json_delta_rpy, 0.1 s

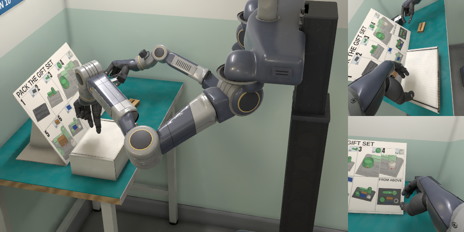R 646 -263 98, 43 51 -74, 90 -29 33, 17, tips 15 31 124, 24 63 125, 6 63 125, -10 40 66, -22 39 60. L 551 131 158, -11 15 -98, -58 79 18, 46, tips 15 -17 124, 24 -77 125, 7 -77 125, -10 -40 66, -22 -39 60. Base. Camera -47 1458 1057, 21 -83 -52, -97 -23 -3

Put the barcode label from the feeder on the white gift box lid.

{"right": {"position": {"x": 8.4, "y": -23.7, "z": -2.7}, "rotation": {"roll": -5.8, "pitch": -2.8, "yaw": 1.8}, "grip": 0.17}, "left": {"position": {"x": 4.8, "y": 0.2, "z": -5.5}, "rotation": {"roll": 0.4, "pitch": 0.6, "yaw": -3.7}}}
